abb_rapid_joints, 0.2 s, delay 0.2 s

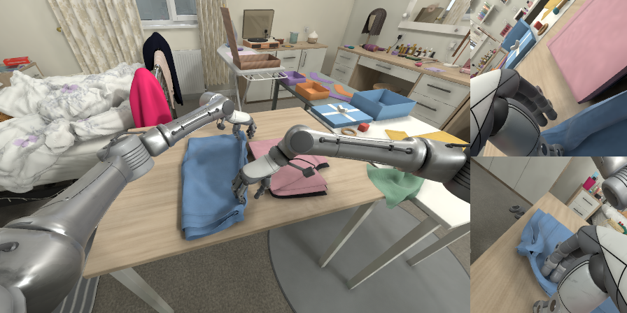R joints 76 45 -73 112 113 -51 -44, 502 29 786, -6 13 -99, -41 90 14, 34, tips 14 25 134, 25 76 135, 6 76 135, -12 76 132. L joints 67 32 -49 67 79 -53 -30, 836 88 785, 23 -5 -97, -41 90 -15, 33, tips 14 -25 134, 25 -75 136, 6 -75 135, -11 -76 132. Torso joints 551. Base. Camera 140 15 1259, 75 13 -65, 16 -99 0
T_ROB_R: MoveAbsJ [75.7,44.9,-72.6,112.5,113.4,-50.9,-43.8], vmax, fine, tool0;
T_ROB_R: g_MoveTo 34.4;
T_ROB_R: Set_thumb [14.4,25.4,134.4];
T_ROB_R: Set_index [24.9,75.8,135.4];
T_ROB_R: Set_middle [6.2,76.2,135.1];
T_ROB_R: Set_ring [-11.6,76.2,131.6];
T_ROB_L: MoveAbsJ [66.6,32.3,-49.3,67.3,78.9,-53.0,-30.5], vmax, fine, tool0;
T_ROB_L: g_MoveTo 33.4;
T_ROB_L: Set_thumb [14.4,-25.4,134.3];
T_ROB_L: Set_index [24.7,-75.0,135.7];
T_ROB_L: Set_middle [6.4,-75.1,135.0];
T_ROB_L: Set_ring [-11.2,-75.7,131.8];
Set_torso [551.4];
Set_base [0.0,0.0,0.0];

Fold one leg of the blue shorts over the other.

T_ROB_R: MoveAbsJ [76.2,48.0,-68.1,111.9,120.5,-53.7,-47.1], vmax, fine, tool0;
T_ROB_R: Set_thumb [14.2,25.6,134.4];
T_ROB_R: Set_index [24.9,75.7,135.4];
T_ROB_R: Set_middle [6.2,76.7,134.8];
T_ROB_R: Set_ring [-11.5,76.4,131.6];
T_ROB_L: MoveAbsJ [70.5,31.8,-50.2,67.2,76.5,-55.0,-27.5], vmax, fine, tool0;
T_ROB_L: g_MoveTo 31.5;
T_ROB_L: Set_thumb [14.4,-27.0,134.2];
T_ROB_L: Set_index [24.5,-74.6,135.4];
T_ROB_L: Set_middle [6.3,-75.1,135.0];
Set_torso [552.8];
Set_base [0.1,0.0,0.0];
